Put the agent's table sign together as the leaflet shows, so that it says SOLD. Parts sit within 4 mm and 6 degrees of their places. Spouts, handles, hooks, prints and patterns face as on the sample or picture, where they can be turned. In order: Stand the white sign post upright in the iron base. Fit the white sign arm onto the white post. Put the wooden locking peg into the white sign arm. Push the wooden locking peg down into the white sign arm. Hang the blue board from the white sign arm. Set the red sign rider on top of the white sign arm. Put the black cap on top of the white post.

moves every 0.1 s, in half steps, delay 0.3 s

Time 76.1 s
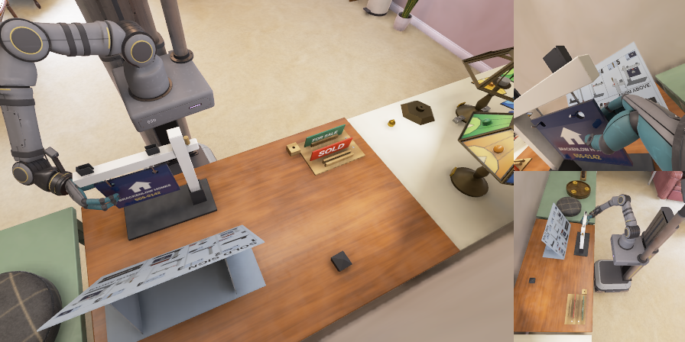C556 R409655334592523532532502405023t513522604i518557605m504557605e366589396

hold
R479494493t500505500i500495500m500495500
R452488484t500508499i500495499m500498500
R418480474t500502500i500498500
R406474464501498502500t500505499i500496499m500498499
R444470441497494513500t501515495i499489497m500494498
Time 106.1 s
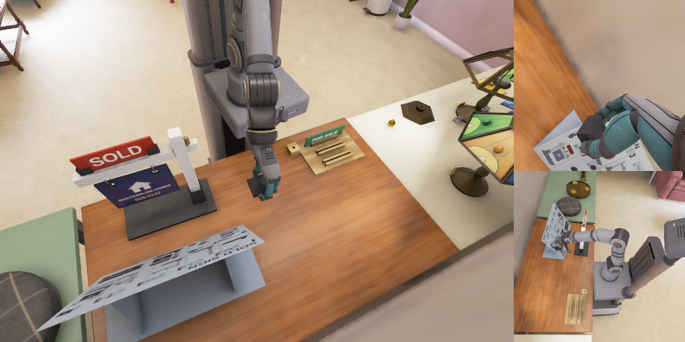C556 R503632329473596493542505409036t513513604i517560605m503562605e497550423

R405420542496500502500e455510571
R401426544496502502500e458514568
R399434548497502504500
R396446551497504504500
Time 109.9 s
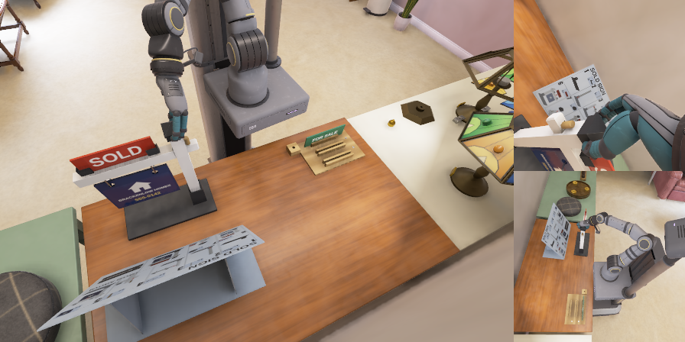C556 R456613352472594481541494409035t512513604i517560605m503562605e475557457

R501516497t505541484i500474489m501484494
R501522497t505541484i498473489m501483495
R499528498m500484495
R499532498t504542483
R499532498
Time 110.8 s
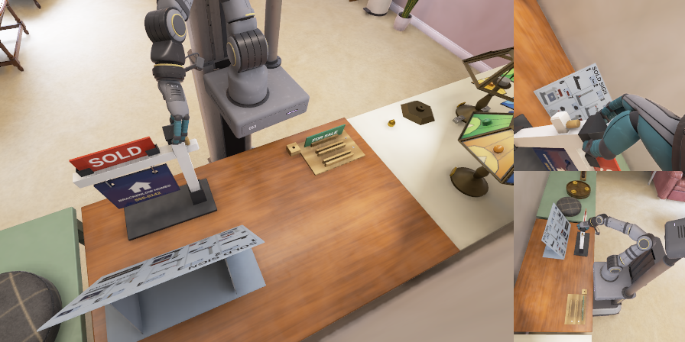C556 R456616352472594481541494409032t511515604i516559605m503560605e475557457

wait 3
R499510498
R499504498
R498504496
R498504496
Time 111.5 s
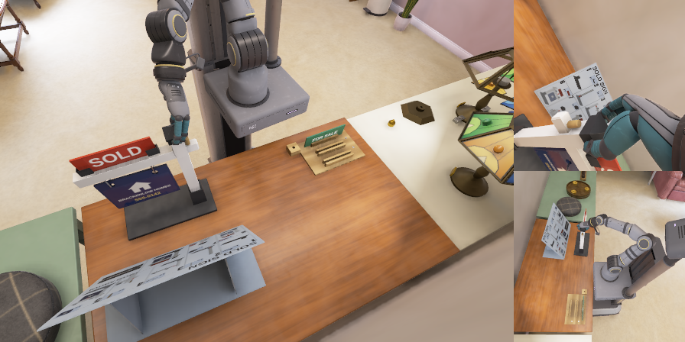C556 R456616352472594481541494409032t510515604i516559605m503560606e475556457

hold
hold
Rt503522495i501485496m501492497
Rt499500500i500499500m500499500
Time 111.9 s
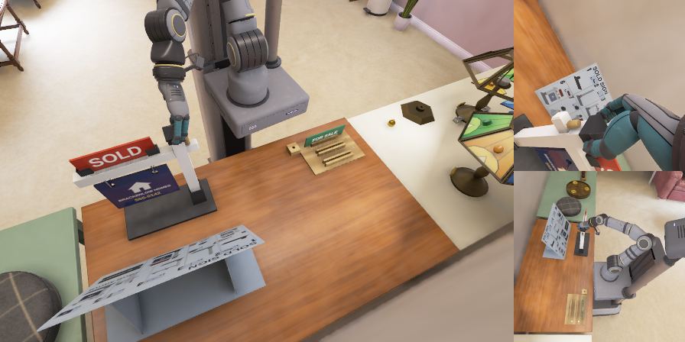C556 R456616352472594482541494409032t511515604i516560605m503560606e475557457

Rt500499500i500501500m500501500
Rt500499500i499501500m500502500
Rt500499500i499502500m500502500
Rt500498500i499502500m500503500
Rt501494500i500509500m500508499
Rt502491500i501513500m500512499
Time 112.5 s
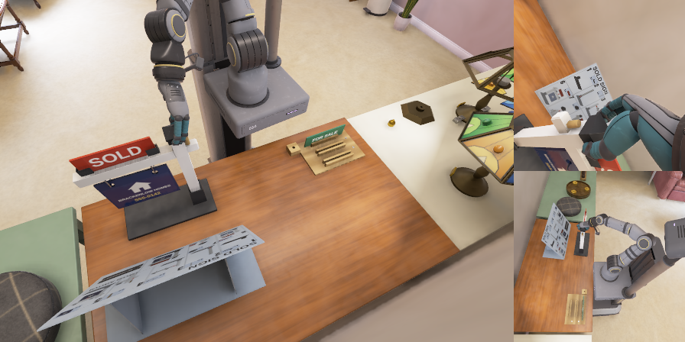C556 R456616352472594482541494409037t510512604i516562605m503562606e475557457

Rt502493500i502510500m501509499
Rt501497500
hold
hold
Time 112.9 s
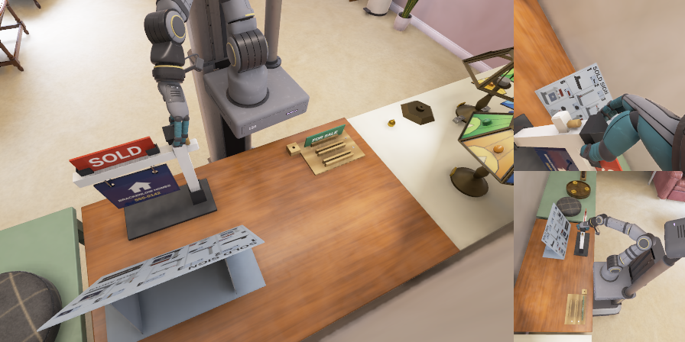C556 R456617352472594481541494409050t511507604i516570605m503570606e475557457

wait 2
R506478504
R512454507
R514428497504504503500e536490500
R510418479510508506500
R496426446519516511500
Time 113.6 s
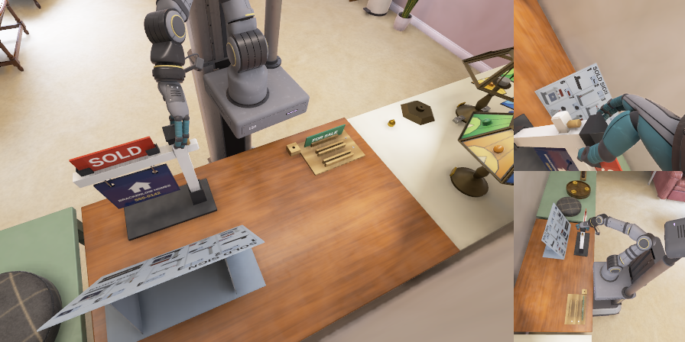C556 R456616352473594481541494409058t512504604i517575605m504575605e475557457

R481444416526522516500
R468458395529526519500
R459462391529526522500
R447452406521522521500
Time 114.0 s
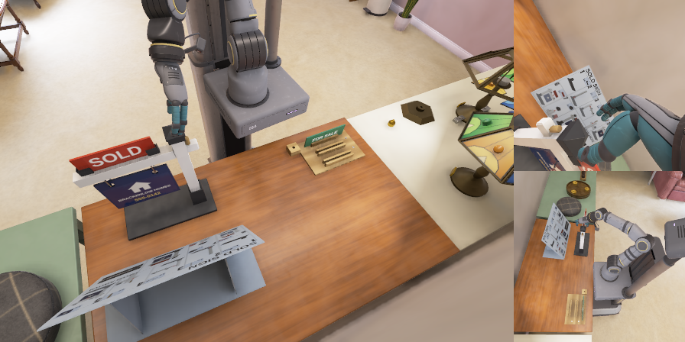C556 R457602348468594490536502407058t512504604i517575605m504575605e483552447

R435438432510514520500
R428424480492500515500
R427418527477488507500
R426422568469478500500
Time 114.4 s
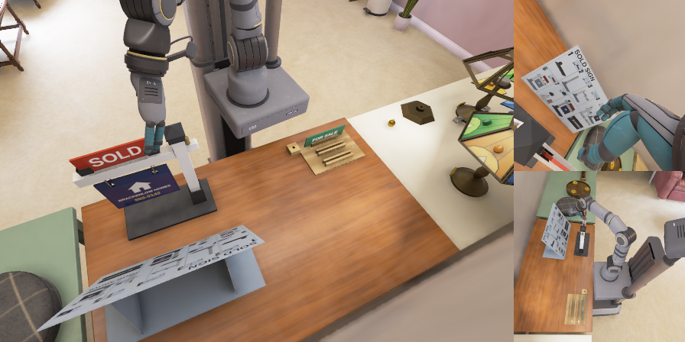C556 R450595333458590509522519404058t512504604i517575605m504575605e491549425

R427436587469472495500
R431476594479470488500
R436516596489472483500
R447550595489482478500
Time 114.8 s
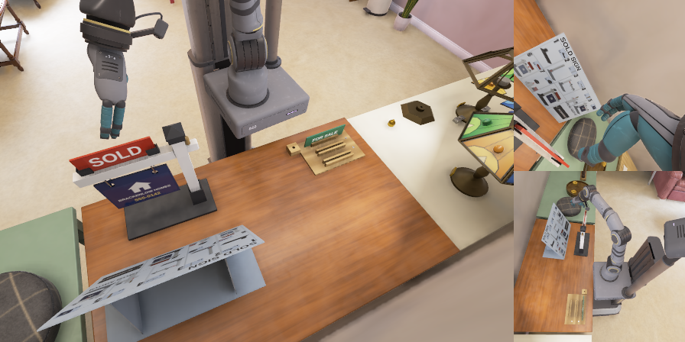C556 R438582334453588499525512404058t512504604i517575605m504575605e490549424

R458568596485492478500
R469574596478502478500
R475572590474506479500
R484560575476508483500
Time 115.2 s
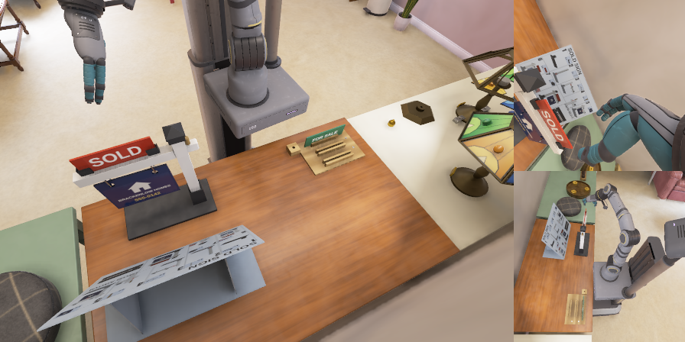C556 R427582350463591483540499408058t512504604i517575605m504575605e487549434

R487546555480506487500
R494528532
hold
hold
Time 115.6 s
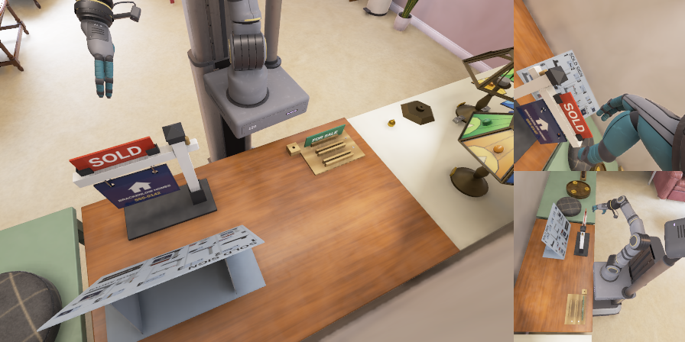C556 R422594366474592470537481409058t512504604i517575605m504575605e485552449

hold
hold
hold
hold
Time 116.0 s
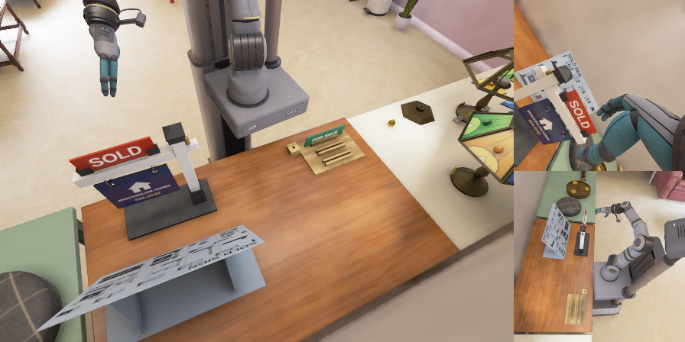C556 R421598370476591466535475410058t512504604i517575605m504575605e484553454

hold
hold
hold
hold
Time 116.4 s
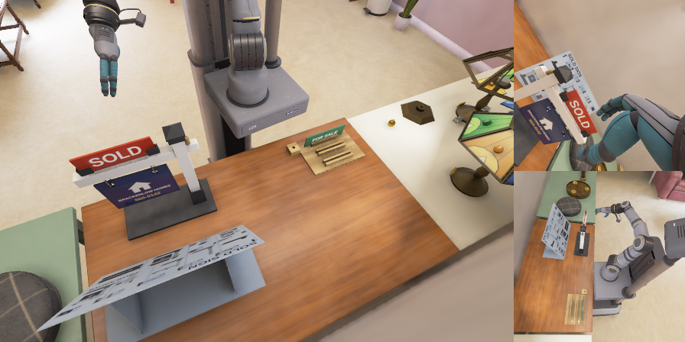C556 R421598370476591466535475410058t512504604i517575605m504575605e484553454

hold
hold
hold
hold
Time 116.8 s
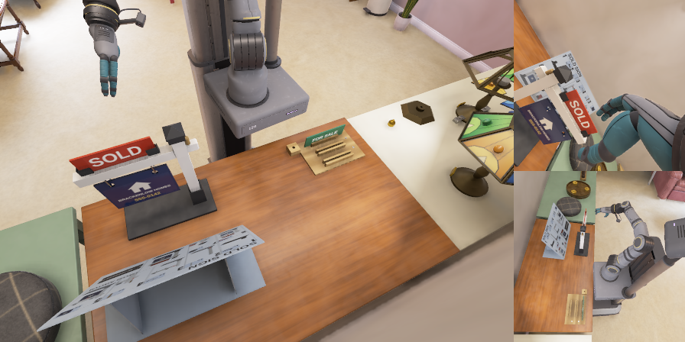C556 R421598370476591466535475410058t512504604i517575605m504575605e484553454

done
